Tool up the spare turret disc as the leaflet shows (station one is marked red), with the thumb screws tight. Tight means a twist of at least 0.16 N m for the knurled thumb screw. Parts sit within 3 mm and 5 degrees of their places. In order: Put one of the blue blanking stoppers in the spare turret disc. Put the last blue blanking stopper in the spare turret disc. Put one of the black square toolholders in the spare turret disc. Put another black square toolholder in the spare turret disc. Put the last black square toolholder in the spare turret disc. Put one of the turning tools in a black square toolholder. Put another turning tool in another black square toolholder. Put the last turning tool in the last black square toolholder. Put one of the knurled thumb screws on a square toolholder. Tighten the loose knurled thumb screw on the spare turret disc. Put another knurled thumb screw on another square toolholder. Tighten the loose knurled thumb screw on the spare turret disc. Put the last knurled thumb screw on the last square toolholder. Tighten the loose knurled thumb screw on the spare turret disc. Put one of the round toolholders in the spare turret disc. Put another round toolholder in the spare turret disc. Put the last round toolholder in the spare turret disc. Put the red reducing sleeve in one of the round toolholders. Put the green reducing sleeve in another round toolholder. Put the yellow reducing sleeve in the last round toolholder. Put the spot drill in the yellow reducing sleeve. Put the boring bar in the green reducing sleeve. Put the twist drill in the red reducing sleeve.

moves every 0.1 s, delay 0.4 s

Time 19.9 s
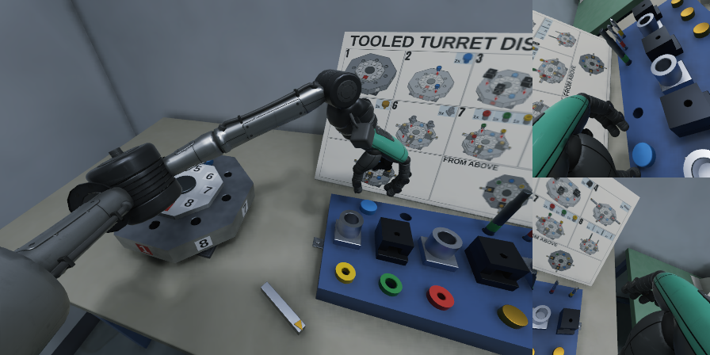C540 R619521271500600500567500574096t515488623i521606624m504606625r487607622l472604602e624529194 L552584334500600500400500504046t515484624i524423626m507422626r490460566l479461560e451555312 E517532

hold
hold
L499508500
L499515499
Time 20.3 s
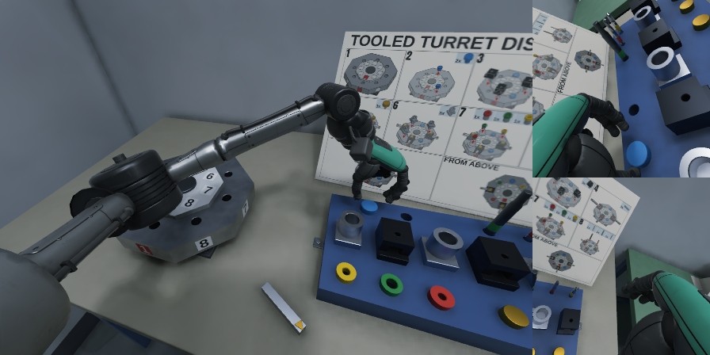C540 R619521271500600500567500574096t515488623i521606624m504606625r487607622l472604602e624529194 L552586334500600500400500504046t515484624i524423626m507422626r490460566l479461560e451556312 E517532

L499520499
L500517499500499500500
L500511500
hold
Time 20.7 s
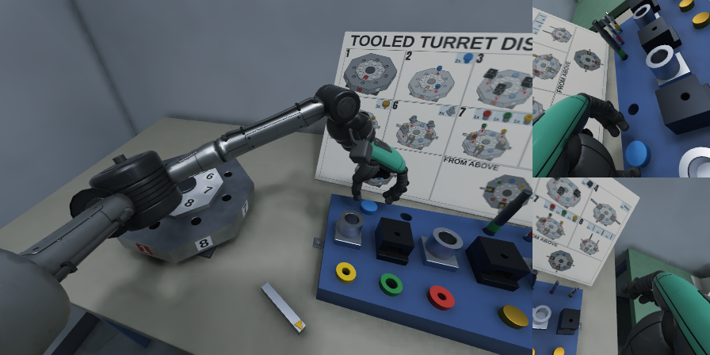C540 R619521271500600500567500574096t515488623i521606624m504606625r487607622l472604602e624529194 L552589334500600500400500504046t515484624i524423626m507422626r490460566l479461560e451558312 E517532

hold
hold
Lt500495500i500506500m500506500
hold
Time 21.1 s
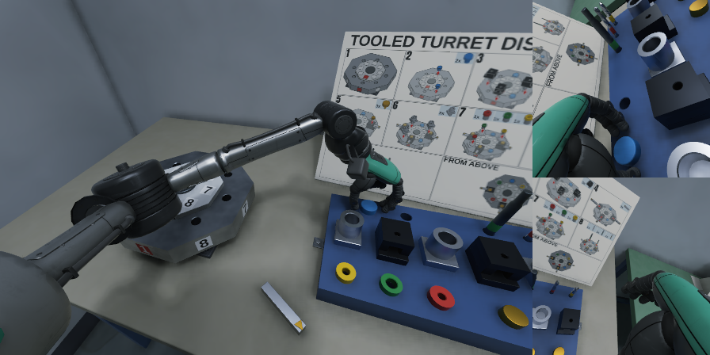C540 R619521271500600500567500574096t515488623i521606624m504606625r487607622l472604602e624529194 L552594334500600500400500503046t515484624i524423626m507422626r490460566l479461560e451560311 E517532

Lt500495500i500506500m500506500
Lt500496500i500506500m500506500
Lt500496500i500506500m500506500
Lt500496500i500506500m500506500
Lt500496500i500506500m500506500
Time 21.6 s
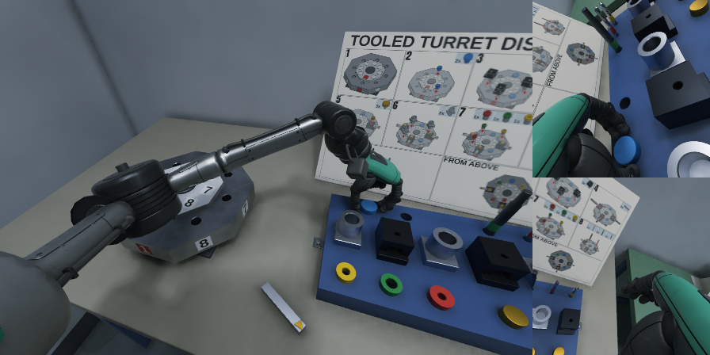C540 R619521271500600500567500574096t515488623i521606624m504606625r487607622l472604602e624529194 L552594334500600500400500503036t515479624i524429626m507428626r490460566l479461560e450560311 E517532

Lt500498499i500503499m500502499
Lt501490498i499505498m499504498r500500499l500500499
Lt502483496i499507498m499506497r500500497l500500497
L500495500t502481496i499508498m499508497l501500497
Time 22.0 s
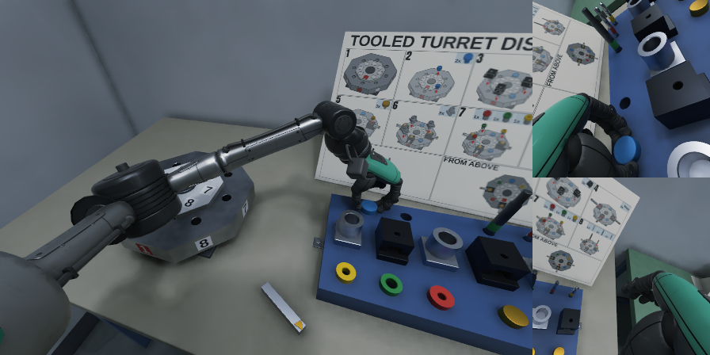C540 R619521271500600500567500574096t515488623i521606624m504606625r487607622l472604602e624529194 L552594334500600500400500503028t515477625i524434626m507434626r490460566l479461560e450560311 E517532

L500486500i499509498r500500497
L500476500m500509497r500500497l501499498
L500470499i498510497l500500498
L494466499t501483495r499500497l500500498
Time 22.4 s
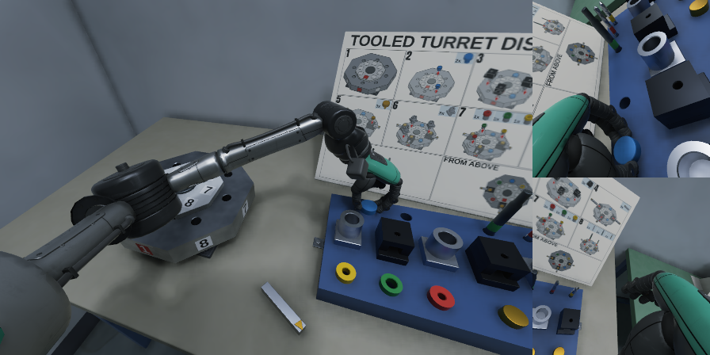C540 R619521271500600500567500574096t515488623i521606624m504606625r487607622l472604602e624529194 L552593334500600500400500503026t515475624i524435626m506434625r491460563l479461557e451560311 E517532

L484466498500499500500r499500497l500500498e488484505
L466471496500497500500e469488503
L447481494499496500500m500508497r500499498l500499498
L433489492499495500500
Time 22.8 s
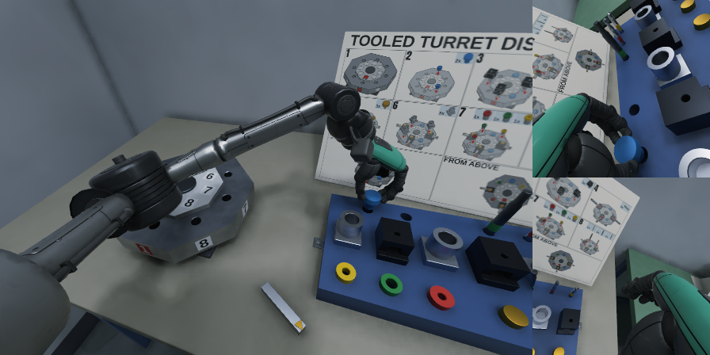C540 R619521271500600500567500574096t515488623i521606624m504606625r487607622l472604602e624529194 L552582334500600500400500503026t515475624i524435626m506435625r490460560l479460555e451556312 E517532

L427493491499494500500
L427493491499494501500r500499499l500499499
L427493491499494501500e434493472
L428492491499495501500e435488465
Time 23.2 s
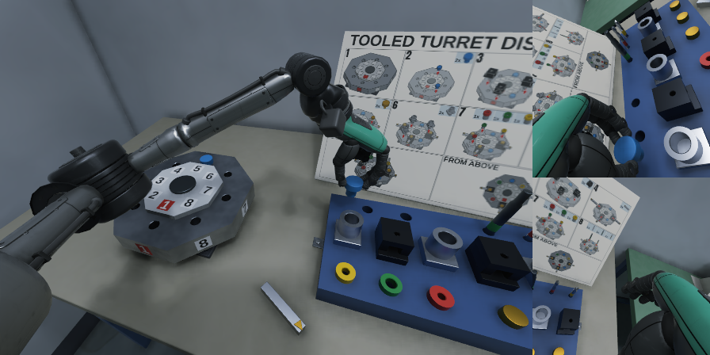C540 R619521271500600500567500574096t515488623i521606624m504606625r487607622l472604602e624529194 L533574332501600501400501498026t515476624i524435626m506435625r490459558l478459552e433553311 E517532

L427492491499495501500r500499499e437484458
L427492491499494501500e441479450
L427493492499494500500e445472442
L430496492499494500500
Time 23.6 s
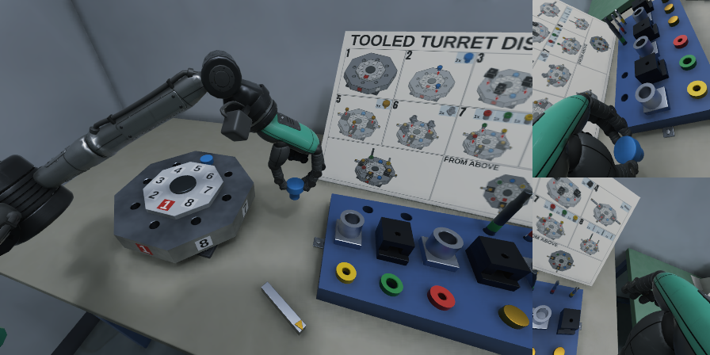C540 R619521271500600500567500574096t515488623i521606624m504606625r487607622l472604602e624529194 L504570328501600501401501489026t515475624i524435626m506435625r490458557l478458552e406551300 E517532

L435504492499495501500
L450513494499496501500
L472523497
L489522499
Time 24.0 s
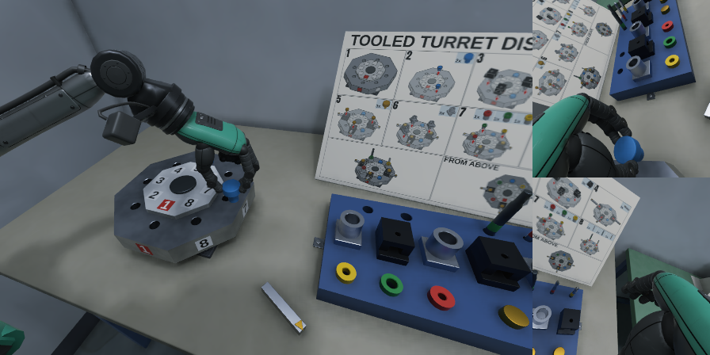C540 R619520271500600500567500574096t515488623i521606624m504606625r487607622l472604602e624529194 L475568324501600501402501481026t515475624i524435626m506435625r490458556l478458551e383540277 E517532

L497513500
hold
L500500500
hold
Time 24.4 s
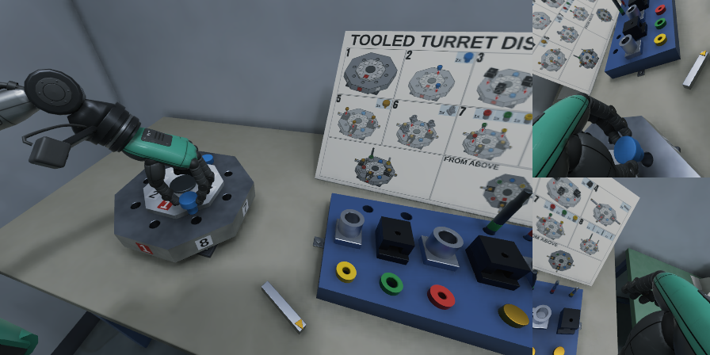C540 R618520271500600500567500574096t515488623i521606624m504606625r487607622l472604602e624529195 L461575323500600500403500478026t515476624i524435626m506435625r490458556l478458551e377531263 E517532

L500500500
L500502501
L501504501
L501506501
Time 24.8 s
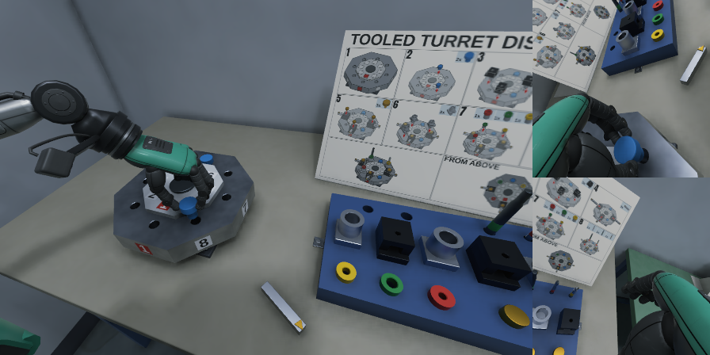C540 R619520271500600500567500574096t515488623i521606624m504606625r487607622l472604602e624529194 L461576323500600500403500478026t515476624i524435626m506435625r490458556l478458551e377531262 E517532

L501506500
L500506500
L500505500
L500505500t500482495l500500499
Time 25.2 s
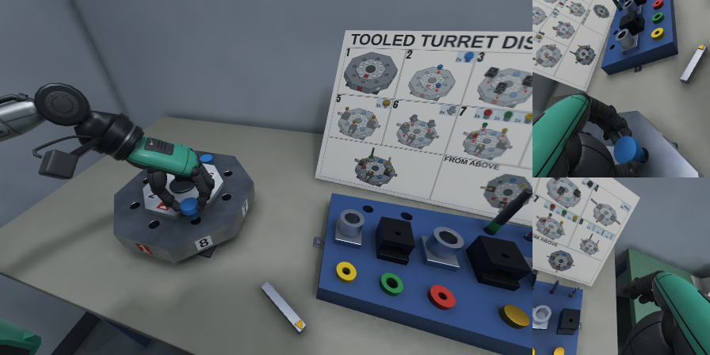C540 R618520271500600500567500574096t515488623i521606624m504606625r487607622l472604602e624529194 L461577323500600500403500478026t515476624i524435626m506435625r490458556l478458551e377531263 E517532

L500505500
L500506500
L500506500
L500506500
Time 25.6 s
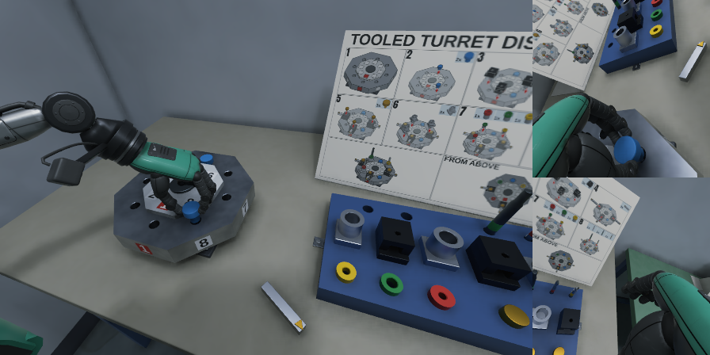C540 R618520271500600500567500574096t515488623i521606624m504606625r487607622l472604602e624529194 L461579323500600500403500478026t515475624i524435626m506435625r490458556l478458551e377531263 E517532

L500505500
L500505500
L500505499
L500506499
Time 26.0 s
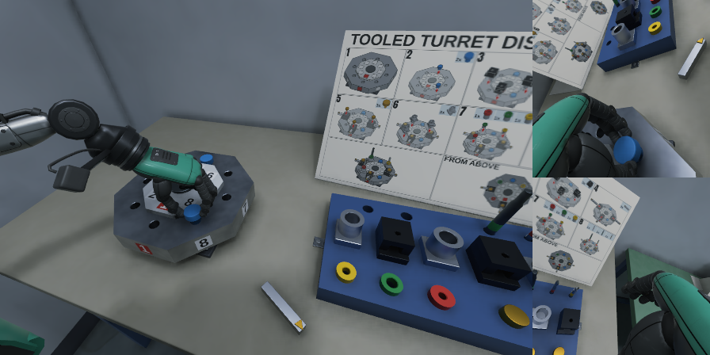C540 R618520271500600500567500574096t515488623i521606624m504606625r487607622l472604602e624529194 L461582323500600500403500478026t514475624i524435626m506435625r490458556l478458551e377531263 E517532

L500506500
L500506500
L500505500
L500505500
